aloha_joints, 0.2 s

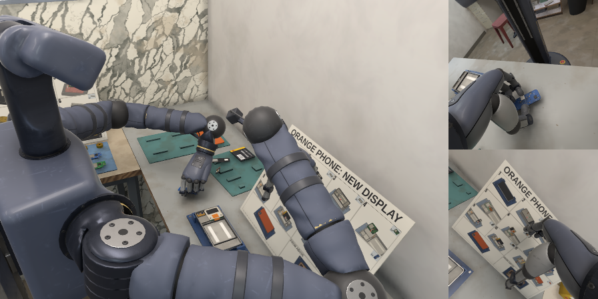R joints 81 50 -57 127 -115 103 -114, 476 -181 237, 0 0 -100, 100 0 0, 96, tips 15 -12 123, 21 106 124, 4 106 125, -13 107 122, -28 104 102. L joints 69 35 -79 85 108 -101 -96, 441 164 11, -7 12 -99, 86 51 0, 10, tips 18 -29 107, 18 -63 108, 6 -44 65, -10 -41 59, -22 -41 53. Torso joints 643. Base. Camera -48 -591 749, 54 65 -54, 78 -63 2
[1.199, 0.614, -1.379, 1.479, 1.892, -1.756, -1.679, 0.10, 0.018, -0.029, 0.107, 0.018, -0.063, 0.108, 0.006, -0.044, 0.065, -0.010, -0.041, 0.059, -0.022, -0.041, 0.053, 1.422, 0.870, -0.993, 2.217, -2.006, 1.790, -1.990, 1.00, 0.015, -0.012, 0.123, 0.021, 0.106, 0.124, 0.004, 0.106, 0.125, -0.013, 0.107, 0.122, -0.028, 0.104, 0.102, 0.643, 0.000, 0.000, 0.000]

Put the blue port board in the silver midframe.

[1.217, 0.613, -1.355, 1.511, 1.920, -1.752, -1.597, 0.00, 0.018, -0.031, 0.105, 0.018, -0.060, 0.107, 0.006, -0.044, 0.065, -0.010, -0.042, 0.058, -0.021, -0.041, 0.054, 1.421, 0.872, -0.993, 2.217, -2.006, 1.790, -1.990, 1.00, 0.015, -0.012, 0.123, 0.021, 0.106, 0.124, 0.004, 0.106, 0.125, -0.013, 0.107, 0.122, -0.028, 0.104, 0.102, 0.643, 0.000, 0.000, 0.000]
